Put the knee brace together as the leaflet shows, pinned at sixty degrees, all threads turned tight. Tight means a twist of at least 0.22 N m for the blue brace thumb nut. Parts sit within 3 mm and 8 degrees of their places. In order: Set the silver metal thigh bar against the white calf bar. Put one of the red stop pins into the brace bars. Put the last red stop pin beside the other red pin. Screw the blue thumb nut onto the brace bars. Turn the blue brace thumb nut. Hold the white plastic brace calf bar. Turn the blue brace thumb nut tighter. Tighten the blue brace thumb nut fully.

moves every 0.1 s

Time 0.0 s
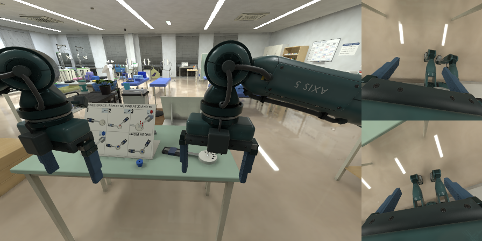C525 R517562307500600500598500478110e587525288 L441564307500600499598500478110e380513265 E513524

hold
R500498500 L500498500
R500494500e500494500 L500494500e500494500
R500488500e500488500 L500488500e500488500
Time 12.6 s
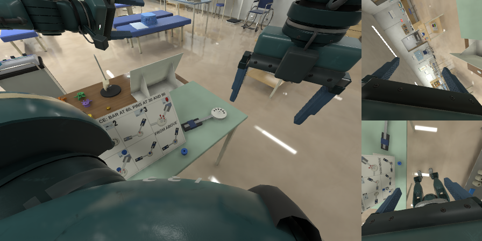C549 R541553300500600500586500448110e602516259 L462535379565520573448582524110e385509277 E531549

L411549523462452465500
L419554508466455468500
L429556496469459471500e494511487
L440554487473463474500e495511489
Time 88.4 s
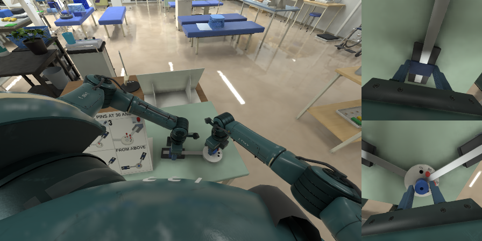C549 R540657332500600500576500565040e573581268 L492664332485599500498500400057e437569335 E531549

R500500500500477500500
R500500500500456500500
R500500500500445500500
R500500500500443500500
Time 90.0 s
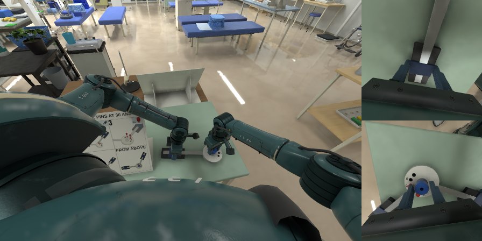C549 R540657332500600500420500439040e575574272 L492664332485599500498500400057e437569335 E531549

R500500500500465500500
hold
R500499500500498500500
R500500500
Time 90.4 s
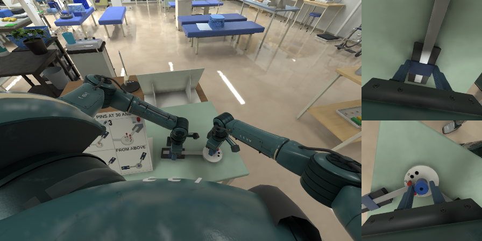C549 R539657332500600500435500424040e575573272 L492664332485599500498500400057e437569335 E531549

R500500500500500500483
hold
R500500500
hold
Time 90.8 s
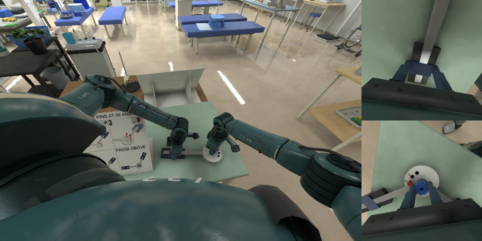C549 R540657332500600500435500424031e575573272 L492664332485599500498500400057e437569335 E531549

R500500500500504500500
R500500500500521500500
R500500500500539500500
R500500500500549500500
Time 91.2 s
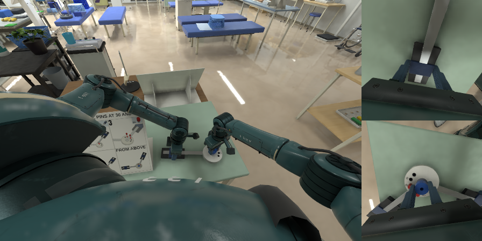C549 R540657332500600500412500453031e574574272 L492664332485599500498500400057e437569335 E531549

R500500500500551500500
R500500500500552500500
R500500500500552500500
R500500500500551500500
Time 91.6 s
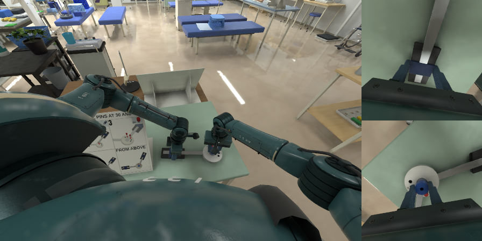C549 R540657332500600500403500525031e574575271 L492664332485599500498500400057e437569335 E531549

R500500500500551500500
R501500500500552500500
R501500500500552500500
R501500500500551500500
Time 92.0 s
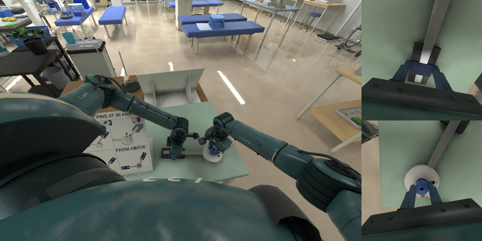C549 R540657332500600500445500584031e574577270 L493664332485599500498500400057e437569335 E531549

R500500500500551500500
R500500500500551500500
R500500500500550500500
R500500500500542500500
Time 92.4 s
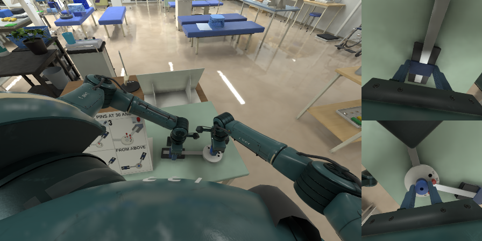C549 R540657332500600500513500599031e574579270 L492664332485599500497500400057e437569335 E531549

R500500500500534500500
R500500500500530500500
R500500500500527500500
R500500500500518500500
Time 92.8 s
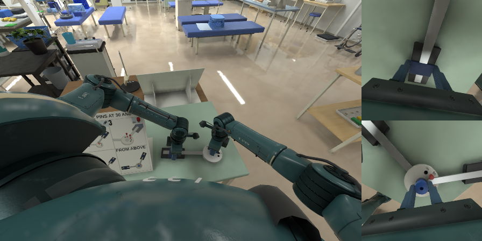C549 R540657332500600500549500587032e573580269 L492664333485599500497500400057e437569335 E531549

hold
hold
hold
R500500500500502500519 L500500500501499500523
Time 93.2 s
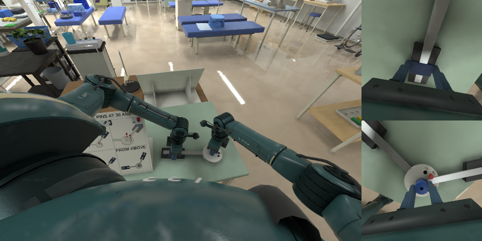C549 R540657332500600500551500586032e573580269 L492664333485599500497500400057e437569335 E531549

hold
hold
L500500500500500500500
hold
hold
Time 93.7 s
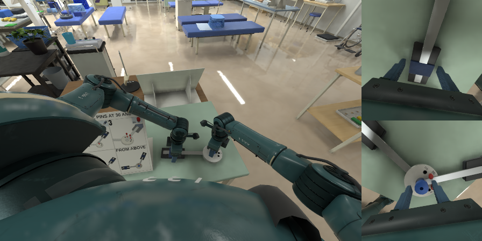C549 R540657332500600500553500585050e573580269 L492664332485599501497500400080e437569335 E531549

R500495500 L500494500
R500485500 L500483500
R502472499 L500469499
R506461497500499500500 L499458495e488477504
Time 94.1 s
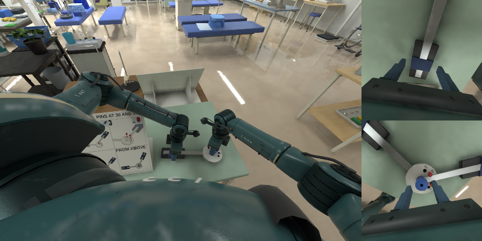C549 R540651332500600500553500585050e576578269 L492657332485599501497500400080e435566335 E531549

R512456494500497500500 L498451491
R519456490500495500500 L497450487
R523459487500493500500 L495451483
R527461486500492500500 L494452481
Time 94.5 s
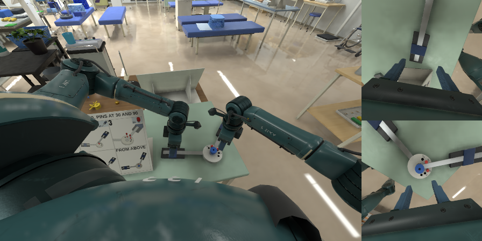C549 R547633329500600500547500588050e589570267 L491637327485599501497501400080e428556336 E531549

R526466487499493500500 L494457482
R522473489499494500500 L495464484
R514483492 L496475489
R506492496500499500500 L498488495
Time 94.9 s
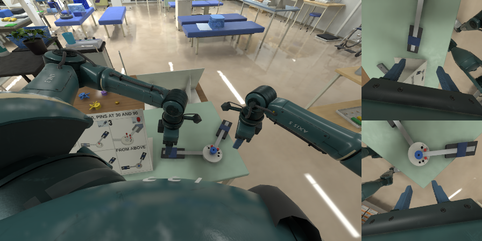C549 R556621324500600500540500592050e599565262 L488621321485599501497501400080e424551335 E531549

hold
hold
hold
hold
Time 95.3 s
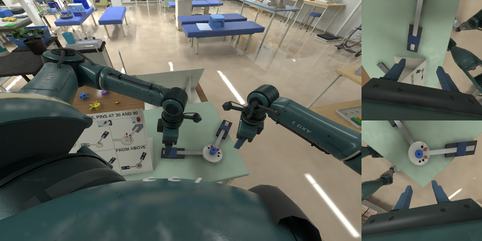C549 R556621324500600500539500592050e599565262 L488621321485599501497500400080e424550335 E531549

hold
hold
hold
hold
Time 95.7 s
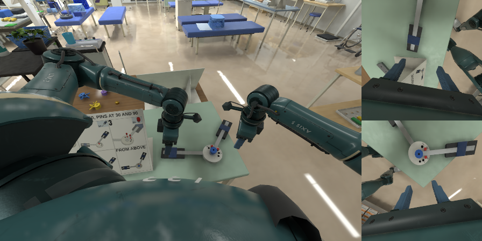C549 R556621324500600500539500592050e599565262 L488621321485599501497500400080e424551335 E531549

hold
